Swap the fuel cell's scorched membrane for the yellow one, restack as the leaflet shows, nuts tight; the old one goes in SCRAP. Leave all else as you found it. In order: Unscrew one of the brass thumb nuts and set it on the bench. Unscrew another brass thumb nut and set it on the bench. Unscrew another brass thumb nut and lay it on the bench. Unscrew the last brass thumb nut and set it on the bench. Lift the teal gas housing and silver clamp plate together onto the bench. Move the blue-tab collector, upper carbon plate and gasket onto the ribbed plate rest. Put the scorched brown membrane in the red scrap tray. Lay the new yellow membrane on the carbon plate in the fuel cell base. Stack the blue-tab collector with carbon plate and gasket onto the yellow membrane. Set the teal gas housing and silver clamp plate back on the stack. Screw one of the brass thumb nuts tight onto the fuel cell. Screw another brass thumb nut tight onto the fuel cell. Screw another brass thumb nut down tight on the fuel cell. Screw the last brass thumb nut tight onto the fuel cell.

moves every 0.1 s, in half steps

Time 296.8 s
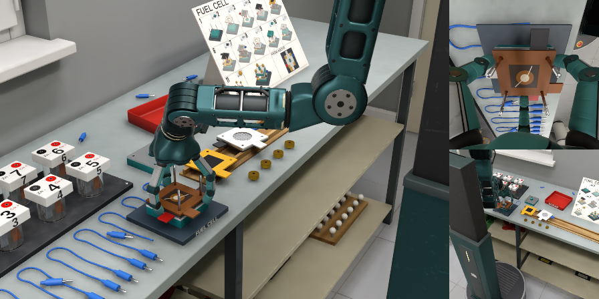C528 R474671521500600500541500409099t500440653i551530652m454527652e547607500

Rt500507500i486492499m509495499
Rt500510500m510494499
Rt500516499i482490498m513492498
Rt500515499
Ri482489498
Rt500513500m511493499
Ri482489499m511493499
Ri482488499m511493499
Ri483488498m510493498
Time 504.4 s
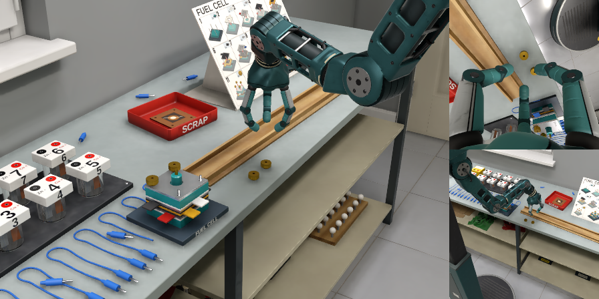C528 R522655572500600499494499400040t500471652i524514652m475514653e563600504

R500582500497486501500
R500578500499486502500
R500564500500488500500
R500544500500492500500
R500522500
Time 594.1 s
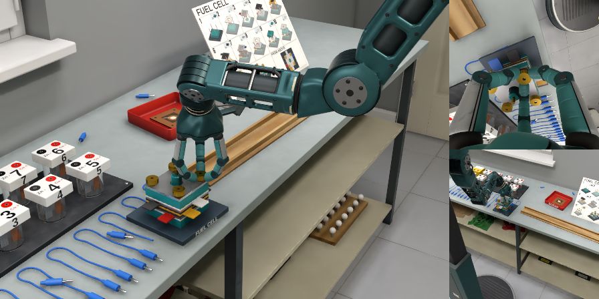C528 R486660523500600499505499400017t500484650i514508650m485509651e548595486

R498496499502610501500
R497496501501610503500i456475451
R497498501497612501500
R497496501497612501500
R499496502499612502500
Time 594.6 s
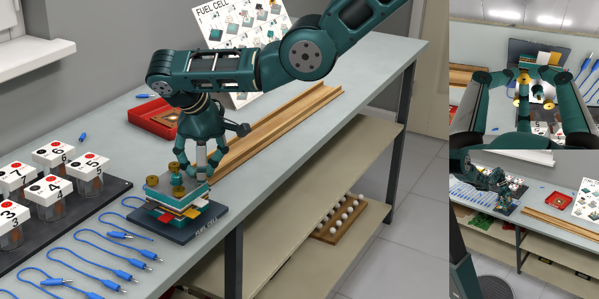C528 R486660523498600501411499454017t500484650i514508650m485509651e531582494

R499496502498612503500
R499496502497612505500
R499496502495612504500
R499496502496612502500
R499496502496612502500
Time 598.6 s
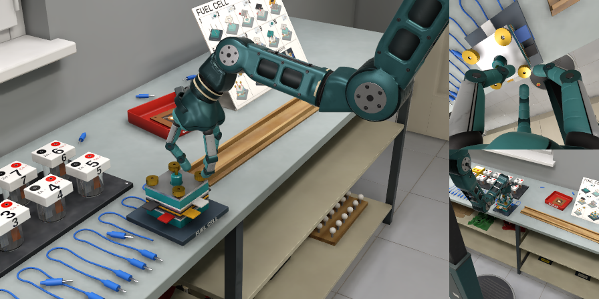C528 R486655523500600500600500500036t500474652i523513652m477513652e561599490

R500500500500398500500i502501501
R497500501499390502500m499501500
R499500502500390500500
R499500502500390500500
R500500500500390500500
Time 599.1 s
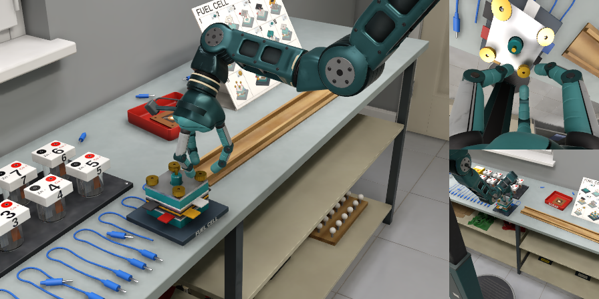C528 R486655523500600501553499585040t500472652i524514652m475514652e549592500

R500498500500390500500
R500498500498392499500
R498498499498392499500
R498500499500390500500
R498500499500390500500
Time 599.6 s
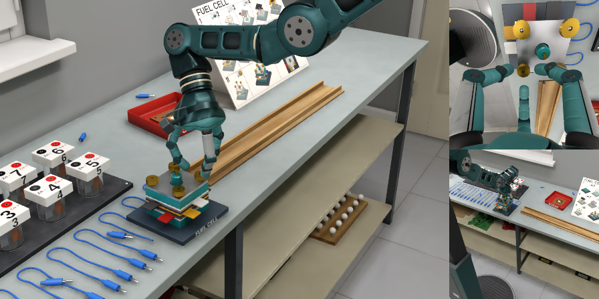C528 R486655523500600500463500593040t500472652i524514652m475514652e532577507

R498498499500390500500
R499498497500390500500
R501500498501390498500
R501500498501392498500
R501500498500390500500
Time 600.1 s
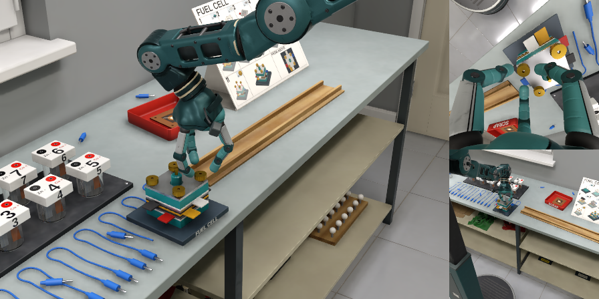C528 R486655523500600500400500504040t500472652i524514652m475514652e525573500

R501502498500392500500
R503500499502392501500
R503500499502390501500
R501500498501390498500
R500500500501392498500
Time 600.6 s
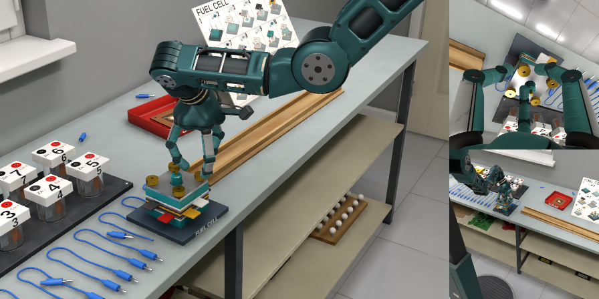C528 R486655523500600500446500416040t500472652i524514652m475514652e539589489

R503502499500390500500
R503502499500390500500
R502500501500392500500
R502500501499390502500
R502500501499396502500
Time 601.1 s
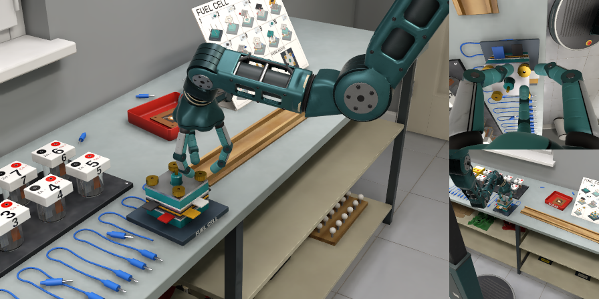C528 R486655523501600499546499411040t500472652i524514652m475514652e556598485

R500500500501414503500
R499500502502436501500
R501500503500466500500
R500500500
hold
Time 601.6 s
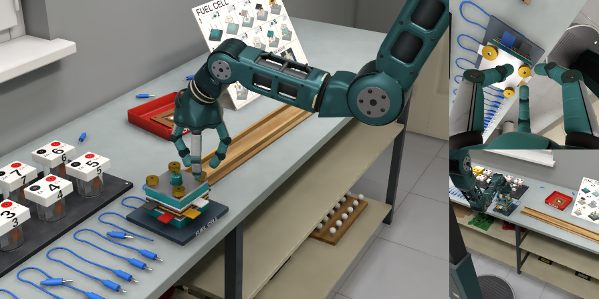C528 R486655523500600500582500443040t500472652i524514652m475514652e561600486

hold
hold
hold
R502504501
R502506501
hold
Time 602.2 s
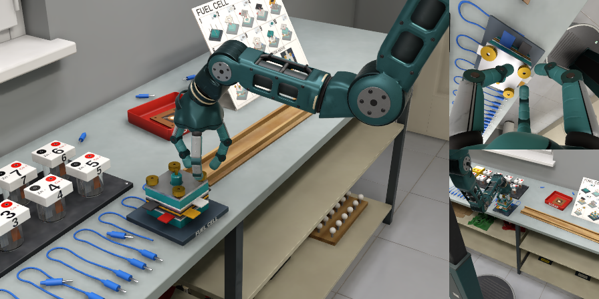C528 R486655523500600500582500443040t500472652i524514652m475514652e561600486

hold
R501514498t500501500i499499500m501500500
R501526498t500507500i494496500m506497500
R500520500t500511500i490494500m510494500
R499506502502506501500t500510500i491495500m510494500
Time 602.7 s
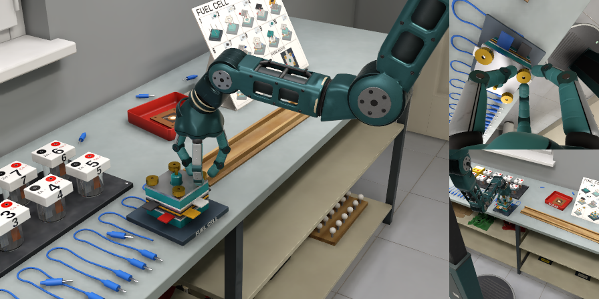C528 R486659523500600500582500442025t500480652i518510653m481511652e561600486

R499500502502528501500t500511496i485491493m514492494
R501500498500556500500t500525484i468482475m531482476
R501500498498582499500t500538470i456475453m544475453
R498498499500600500500t500539469i456475452m544475452
R498498499501610498500t500539468i456475450m544474450
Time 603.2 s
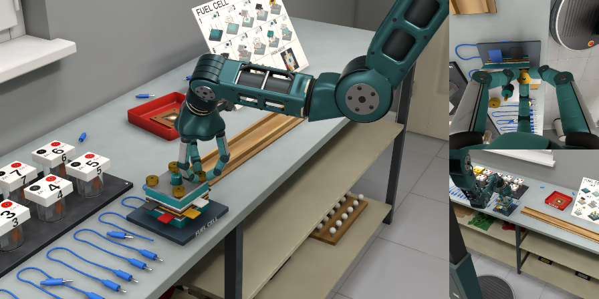C528 R486660523500600500526500404017t500484650i514508651m485509650e555598485

R498496499500612500500i456474449
R498496499500612500500
R498496499500612500500m544474450
R497496501502612501500
R497498501500612500500
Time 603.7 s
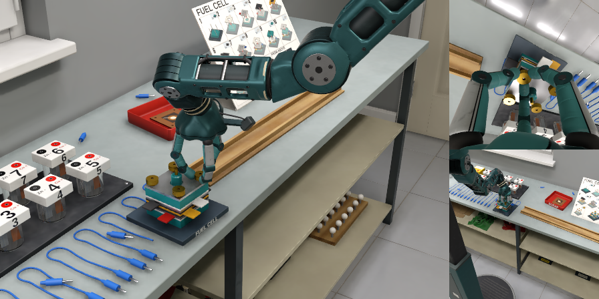C528 R486660523498600501429499430017t500484650i514508650m485509651e538588490

R497496501499612502500
R499496502498610503500
R499496502498612503500
R499496502496612502500
R499496502495610504500
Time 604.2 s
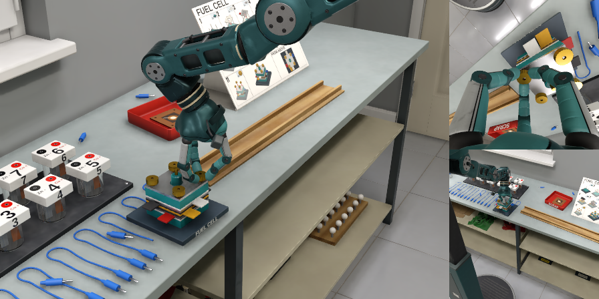C528 R486660523498600502404497526017t500484650i514508650m485509651e524571501

R499496502495612504500
R499494502496612502500
R499496502496612502500
R501496503496612502500
R501496503496614500500
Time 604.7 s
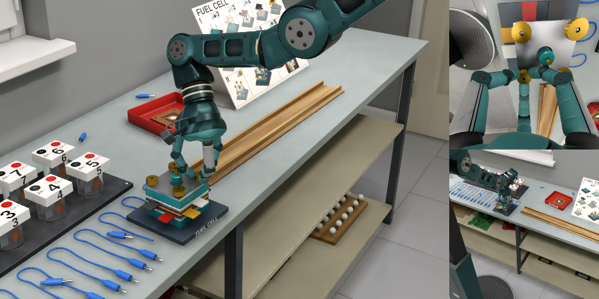C528 R486660523498600502464497593017t500484650i514508651m485509651e534579506

R499496502496614500500
R501496503497612501500
R502496501499612502500
R502496501499614502500
R502496501499612502500
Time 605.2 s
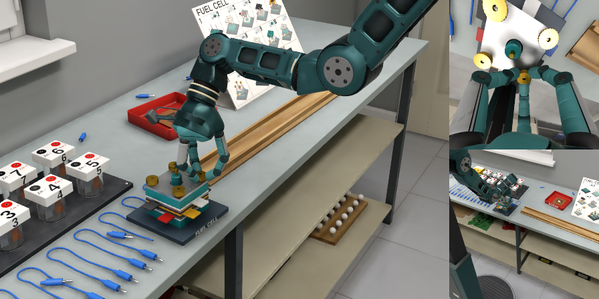C528 R486660523502600500571499570017t500484650i514508651m485509650e551593499

R502496501501612503500
R503496499502614504500
R503494499502610504500
R501494498501594503500
R500494500501572503500
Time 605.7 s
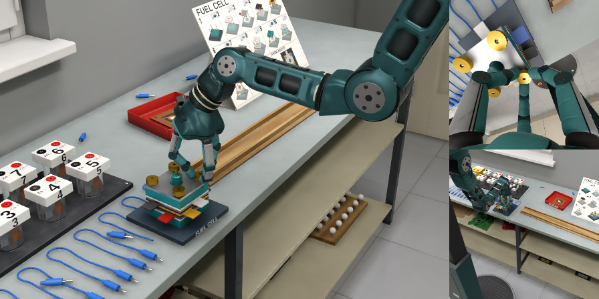C528 R486660523501600499598499482017t500484650i514508651m485509651e561600489

R500494500502540504500
Rt500538470m544474449
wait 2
Rt500522487i472484479m528483479
Rt500499500i499500500m501500500
Ri501500500m499500500
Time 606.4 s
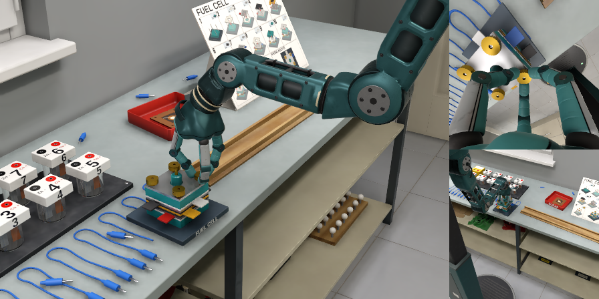C528 R486660523500600500596500471019t500483650i515509651m484509651e562600487

R500494500t500499500
R500488500500496500500t500499499i500500499m500500499
R501484498500486500500t500498499i501500499m499501499
R500484500500464500500t500492501i507504500m493504500
R502488501498442499500i508505501m493504501
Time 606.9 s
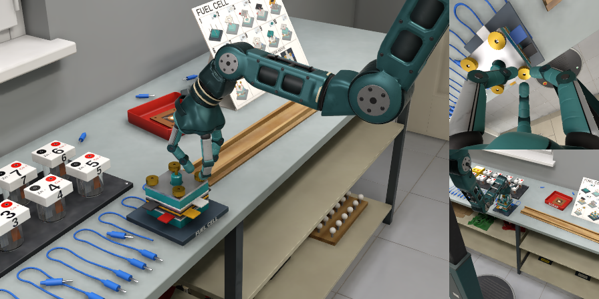C528 R486657523500600500598500480023t500480650i517510651m482510651e562600488

R502494501498418499500t500494502
R500500500500400500500t500497501m497502501
R499500502500392500500t500498501i502501501
R499500502500390500500
R499498502500390500500
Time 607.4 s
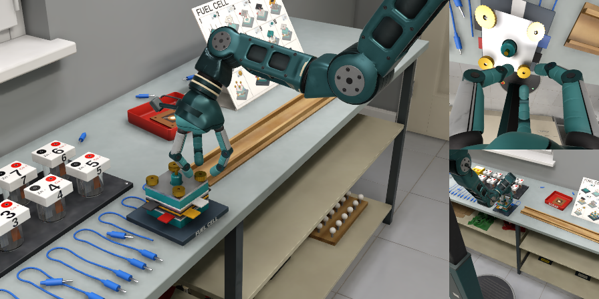C528 R486656523500600500572500569040t500472652i525514652m475514652e553595498

R499498502500390500500
R498500499498390499500
R498500499498392499500
R500498500500392500500
R500498500500390500500
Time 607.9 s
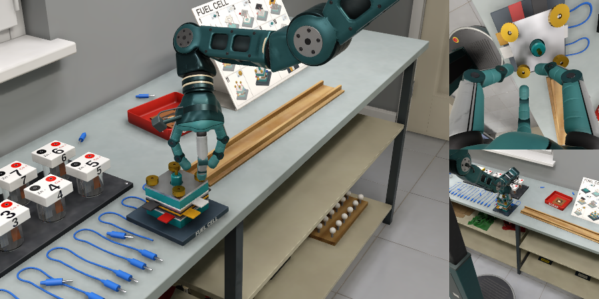C528 R486655523500600500477500597041t500472652i525514653m475514652e536581506

R498500499500390500500
R499500497500390500500
R499500497501390498500
R501498498501392498500
R501498498500390500500
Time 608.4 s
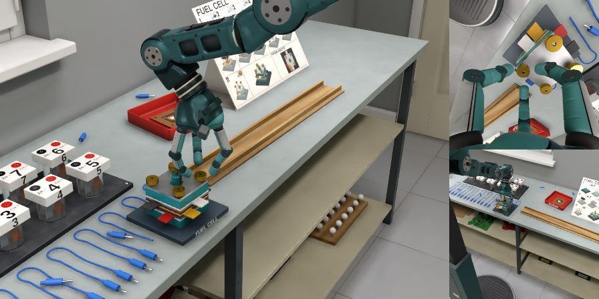C528 R486655523500600500408499538041t500472652i525514653m475514652e524569503

R501500498500390500500
R501500498501390498500
R501500498501392498500
R500502500500392500500
R502502501500392500500
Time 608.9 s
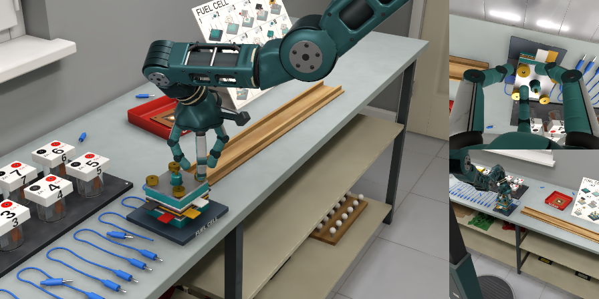C528 R486655523500600499427500432041t500472652i525514653m475514652e535585491

R503500499502390501500
R503500499502390501500
R503500499500390500500
R501500498500392500500
R500500500500390500500
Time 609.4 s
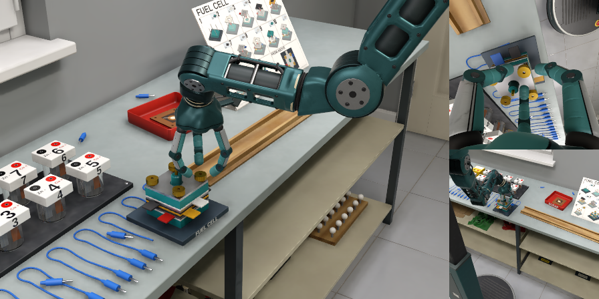C528 R486655523500600500522500402041t500472652i525514653m475514652e552597486

R502500501500392500500
R501500503501410503500
R501500503501432503500
R501500503500460500500
hold
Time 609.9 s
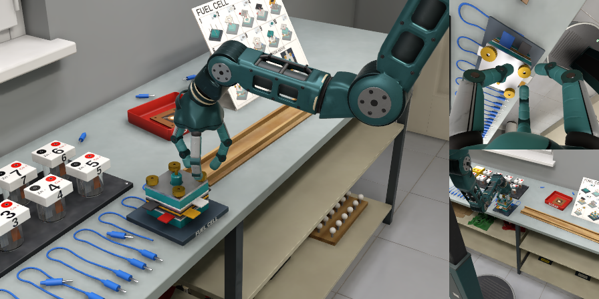C528 R486655523500600500582500442041t500472652i525514653m475514652e561600486

hold
hold
R501516498t500505500i495497500m504498500
R501530498t500511500i490494500m509495500
R501524498t500512500i490494500m510494500
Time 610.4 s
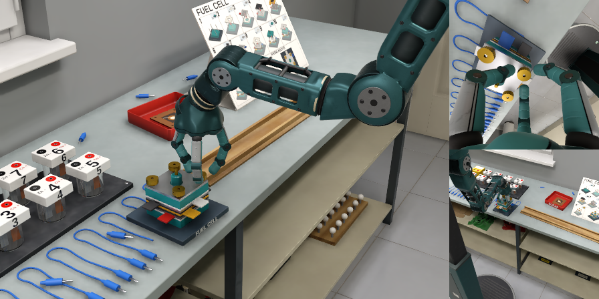C528 R486659523500600500582500443032t500476652i521512653m478512652e561600486

R500508500500506500500t500502499i496498498m503498499
R500500500500528500500t500506497i491495495m508495496
R500500500500556500500t500512493i484491490m515491491
R500500500500582500500t500517492i480489489m519489489
R498498499500600500500
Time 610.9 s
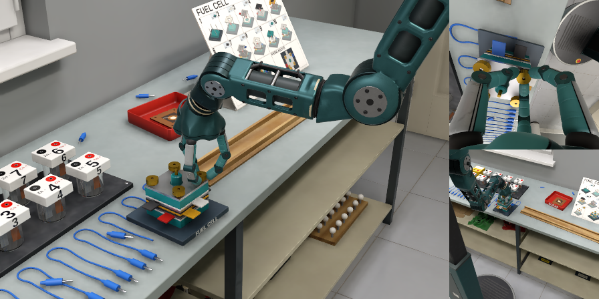C528 R486660523500600499554499416019t500482651i515508651m484509651e558599485

R498498499500610500500t500515493i483490490
R498498499500612500500
R498498499500610500500
R498498499500610500500t500514493
R497498501502612501500
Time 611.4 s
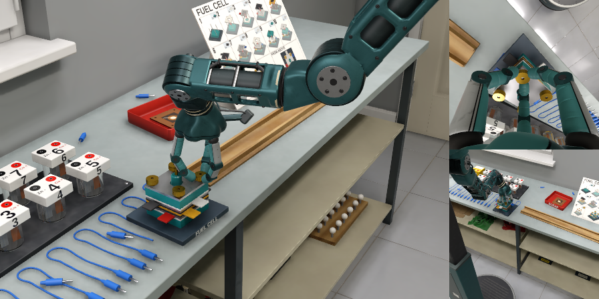C528 R486659523498600500455499410018t500481652i513508651m484509652e542591488

R496502502500614500500t500516492i485491491m518489488
R498500503497612501500
R499498502498612503500i485490491m517489489
R501498503498610503500i485490491m517489489
R501498503496610502500i485490491m517488489
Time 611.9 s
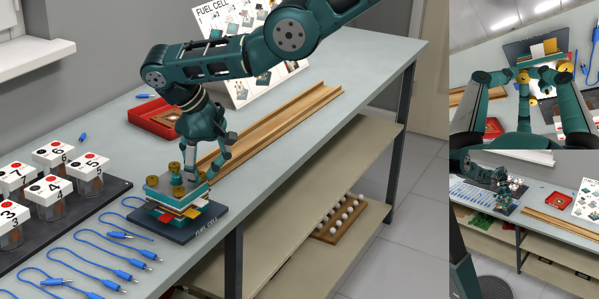C528 R486660523497600502401498485019t500482651i514508651m484509651e526575499

R501498503496612502500i485490491m517488489e475440551
R501500503496612502500i484490491m517488489
R501500503495614504500i484490491m517488489
R502498501495614504500i484490491m517488489
R501500503496612502500i484490490m517487488
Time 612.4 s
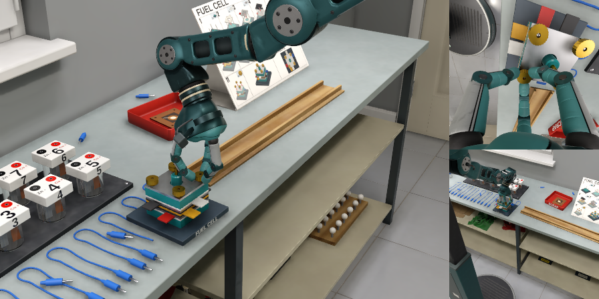C528 R486659523498600502446497584019t500483651i515509652m484509651e531576506

R499502502496612500500t500514493i483489489m517488489
R499500502496612500500i482488489m517488489
R499500502497612501500i483489489m516488489
R500500500499612502500i483489489m516488489
R502500501499614502500i484489489m516488489
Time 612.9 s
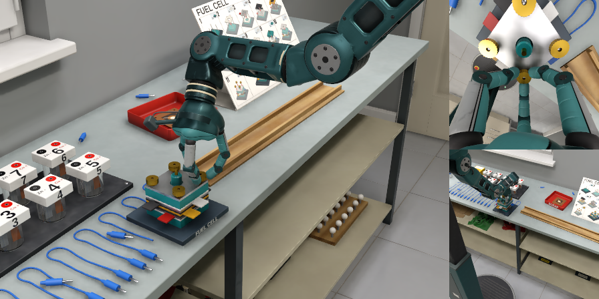C528 R486660523501600500536499593019t500482651i515509651m485509651e547590502

R500500500501614503500i483489489m516488489
R500500500502612501500i484489490m516488490
R503498499501612503500i484489490m516487489
R501498498502608504500i484489490m516487489
R500500500502592504500i484489490m516487489
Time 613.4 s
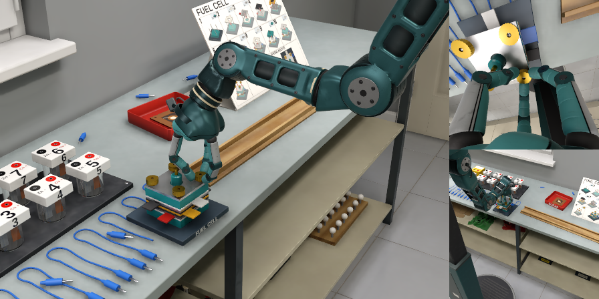C528 R486660523501600499600499505019t500482651i515509651m485509651e560599491

R500498500502572504500i484489490m516487489
R498498499502540501500i484489490m516487489
R498498499502514501500t500513493i486490492m514488491
Rt500514492i484489490m516487489
Ri484488490m516487489
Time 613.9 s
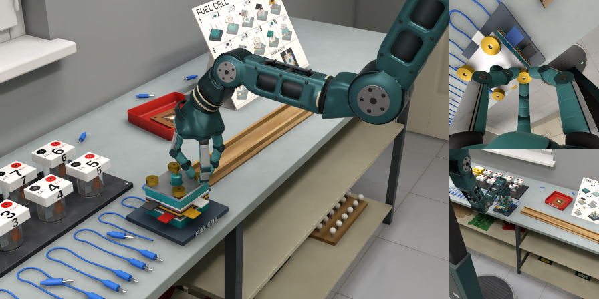C528 R486660523500600500596500471019t500483651i515509651m485509651e562600487

Ri484488490m516487489
Ri484488490m516487489
Ri484488490m516487489
R498496499t500514493i484488490m516487489
Ri484488490m516487489
Ri484488490m516487489
Ri484488490m516487489
Ri484488490m516487489
Rt500507497i492494496m508493496
Rt500500499i499500500m501500500
Rt500499500i501500500m499500500
Rt500499500i501501500m499501500
R500494500500498500500t500498500i501501499m499501499
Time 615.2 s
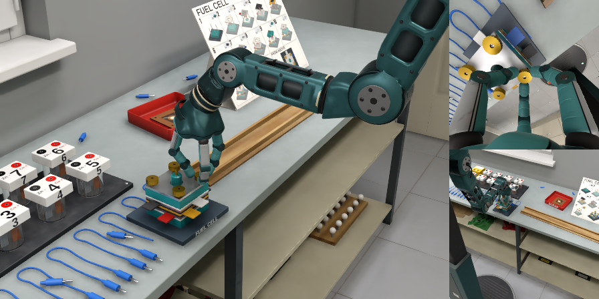C528 R486659523500600500596500471023t500481651i517510652m483510652e562600487

R500484500500492500500t500497500i501501499m498501499
R500480500500476500500t500493500i506504499m494504500
R500484500500454500500t500493501i507504501m494504501
R502490501498428499500t500494501
R502496501498408499500m497502501
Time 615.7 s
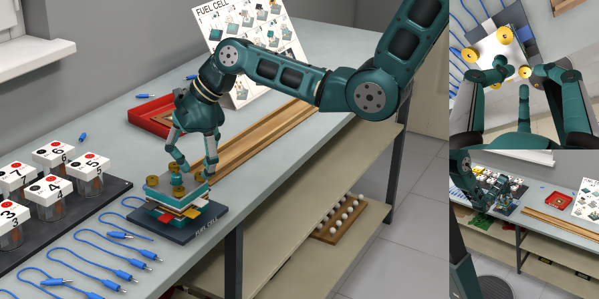C528 R486655523500600500600500505038t500473652i524514652m477513652e560599490

R499498502500394500500
R499500502500390500500
R499500502500390500500
R499500502500390500500
R500500500498390499500
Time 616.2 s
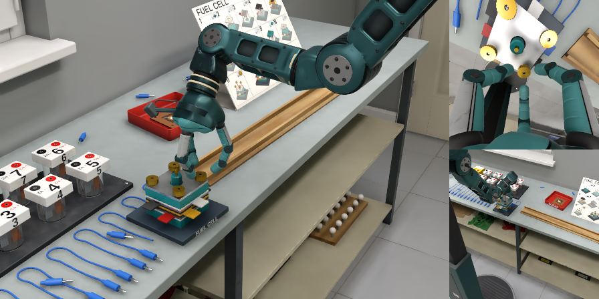C528 R486655523500600501547499588040t500472652i525514652m475514652e548591501

R498498499498390499500
R498498499500390500500
R498500499500392500500
R500500500500392500500
R498498499498390499500
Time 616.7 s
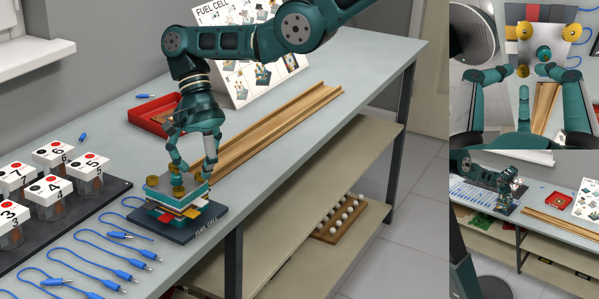C528 R486655523499600501448499585040t500472652i525514652m475514652e531576507

R499498497498392499500
R501498498500390500500
R504502498501390498500
R501500498501390498500
R501500498500392500500
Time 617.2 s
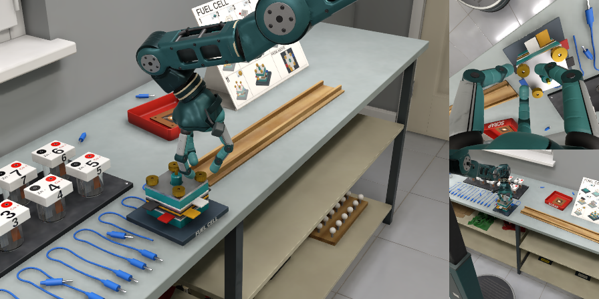C528 R486655523500600500400500508040t500472652i525514652m475514652e525573500

R501502498500392500500
R501502498502392501500
R503500499502390501500
R503500499500390500500
R501500498500392500500
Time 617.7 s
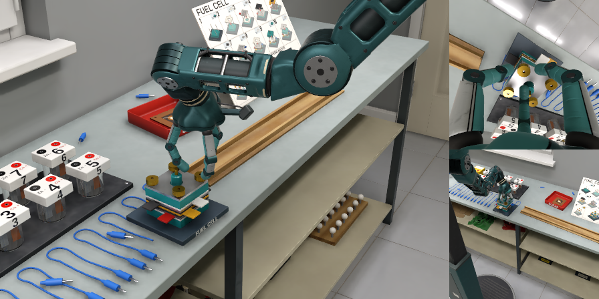C528 R486655523500600499451499413040t500472652i525514652m475514652e540590489

R501500498502390501500
R502502501502390501500
R502500501500392500500
R502500501500392500500
R502500501500400500500
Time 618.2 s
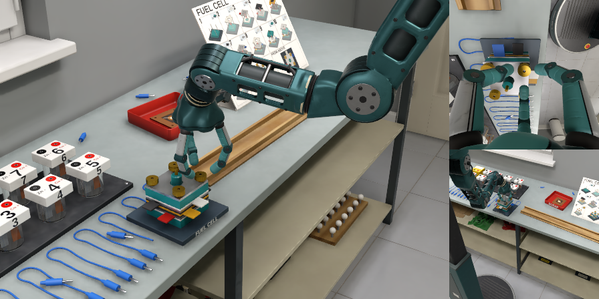C528 R486655523500600500551499414040t500472652i525514652m475514652e557599485

R500500500502418501500
R499500502501444503500
hold
R500500500500494500500
R500500500
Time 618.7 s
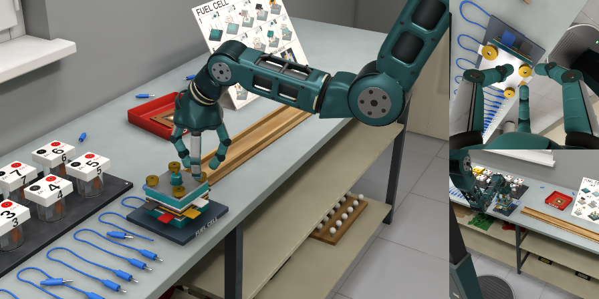C528 R486655523500600500582501443040t500472652i525514652m475514652e561600486

hold
R502510501t500505500i495497500m504498500
R502524501t500510500i490494500m509495500
R502526501t500511500i490494500m510494500
R500514500t500502500i496498499m503498499
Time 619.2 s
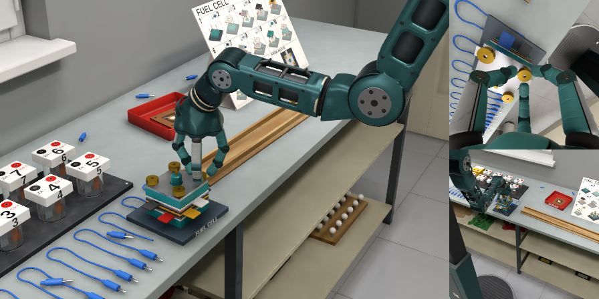C528 R486659523500600500582500443024t500480652i518510653m482510652e561600486

R500504500500516500500t500507497i490494495m509495495
R500500500498540499500t500512494i483490490m516491491
R498500499498564499500t500513494i483490490m517490491
R499500497500586500500t500509496i487492493m513493494
R498498499502600501500t500510495i486492492m513492493
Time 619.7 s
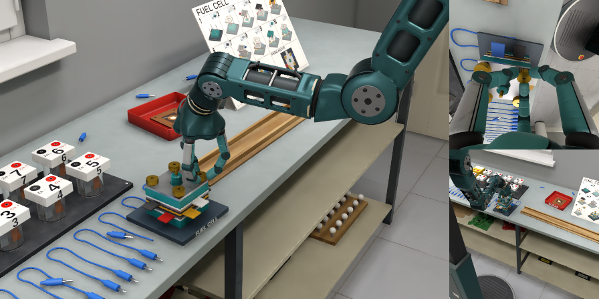C528 R486660523500600499548499412019t500482651i515509651m485509651e557599485

R498498499501604498500t500512494i484491491m515491492
R498500499501604498500t500514493i482490489m517490490
R498500499500604500500i481489488m518490489
R498498499500604500500
R499498502500606500500i482489489
